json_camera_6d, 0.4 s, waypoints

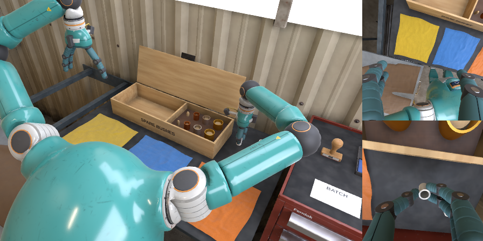R 241 76 1077, -2 78 62, 38 -57 73, 12, tips 0 -14 145, 12 14 146, -12 16 147. L -328 -173 897, -2 78 62, 93 24 -27, 126, tips 0 75 145, 12 -74 147, -12 -74 147. Base. Camera 789, 2 -78 -62
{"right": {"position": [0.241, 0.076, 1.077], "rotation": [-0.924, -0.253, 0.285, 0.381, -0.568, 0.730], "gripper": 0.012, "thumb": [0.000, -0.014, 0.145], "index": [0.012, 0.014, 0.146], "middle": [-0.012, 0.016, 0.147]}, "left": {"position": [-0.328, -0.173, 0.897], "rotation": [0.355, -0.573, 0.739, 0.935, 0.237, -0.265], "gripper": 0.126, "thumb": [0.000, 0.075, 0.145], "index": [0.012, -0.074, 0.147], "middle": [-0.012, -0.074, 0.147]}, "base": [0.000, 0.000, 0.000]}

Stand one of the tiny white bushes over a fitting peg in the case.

{"right": {"position": [0.221, 0.040, 1.045], "rotation": [-0.906, -0.276, 0.320, 0.422, -0.555, 0.717], "gripper": 0.000, "thumb": [0.000, -0.005, 0.142], "index": [0.012, 0.008, 0.144], "middle": [-0.012, 0.008, 0.144]}, "left": {"position": [-0.328, -0.173, 0.897], "rotation": [0.355, -0.573, 0.739, 0.935, 0.237, -0.265], "gripper": 0.126, "thumb": [0.000, 0.075, 0.145], "index": [0.012, -0.074, 0.147], "middle": [-0.012, -0.074, 0.147]}, "base": [0.000, 0.000, 0.000]}
